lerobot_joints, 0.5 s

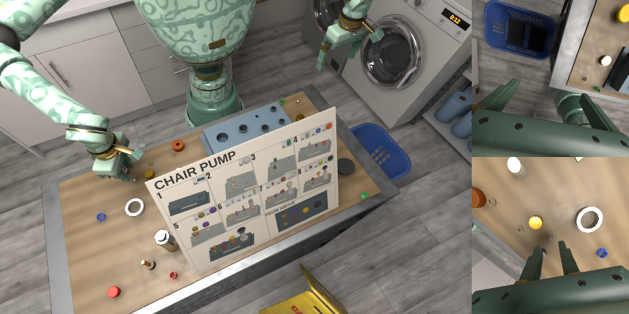R joints 65 69 -81 98 102 -88 -5, 421 -406 78, 0 -1 -100, 88 -47 1, 30. L joints 71 67 -79 120 110 -104 85, 380 306 151, 0 0 -100, 0 -100 0, 110. Torso joints 417. Base. Camera 850 -250 729, -45 19 -87, 43 90 -3
{"right_j1.pos": 64.9, "right_j2.pos": 68.5, "right_j3.pos": -81.2, "right_j4.pos": 98.3, "right_j5.pos": 101.9, "right_j6.pos": -87.5, "right_j7.pos": -5.4, "right_grip.pos": 27, "left_j1.pos": 71.2, "left_j2.pos": 67.0, "left_j3.pos": -78.8, "left_j4.pos": 120.1, "left_j5.pos": 110.2, "left_j6.pos": -103.6, "left_j7.pos": 85.1, "left_grip.pos": 100, "t1.pos": 417.4, "forward.pos": 0.0, "left.pos": 0.0, "turn_left.pos": 0.0}

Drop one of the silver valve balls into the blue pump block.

{"right_j1.pos": 62.4, "right_j2.pos": 66.9, "right_j3.pos": -81.7, "right_j4.pos": 95.6, "right_j5.pos": 99.5, "right_j6.pos": -84.0, "right_j7.pos": -4.1, "right_grip.pos": 27, "left_j1.pos": 71.2, "left_j2.pos": 66.9, "left_j3.pos": -78.8, "left_j4.pos": 120.1, "left_j5.pos": 110.2, "left_j6.pos": -103.6, "left_j7.pos": 85.1, "left_grip.pos": 100, "t1.pos": 417.5, "forward.pos": 0.0, "left.pos": 0.0, "turn_left.pos": 0.0}
